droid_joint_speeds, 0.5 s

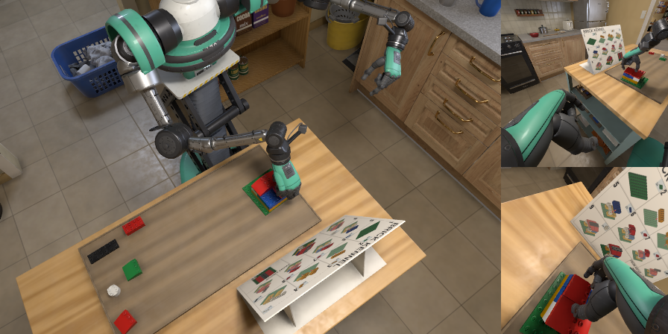R joints 44 12 -42 86 13 -98 36, 533 -85 968, -22 -15 -96, 98 -6 -21, 38, tips 15 10 124, 15 83 125, 6 44 74, -10 41 65, -21 39 58. L joints 36 62 -21 73 110 -82 -23, 477 373 1060, -28 -51 -82, -87 49 0, 38, tips 15 -10 124, 15 -84 125, 6 -43 74, -10 -40 66, -21 -39 59. Torso joints 362. Base. Camera 892 -485 2014, -40 31 -86, 66 75 -4

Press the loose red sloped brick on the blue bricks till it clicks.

[-0.03, 0.04, -0.07, 0.27, -0.11, -0.17, 0.06, 0.61, 0.000, 0.000, 0.000, 0.000, 0.000, 0.000, 0.000, 0.000, 0.000, 0.000, 0.000, 0.002, 0.000, 0.000, 0.000, 0.00, 0.00, 0.00, 0.01, 0.00, 0.00, 0.00, 0.60, 0.000, 0.000, 0.000, 0.000, 0.000, 0.000, 0.000, 0.000, 0.000, 0.000, 0.000, 0.000, 0.000, 0.000, 0.000, 0.000, 0.000, 0.000, 0.000]
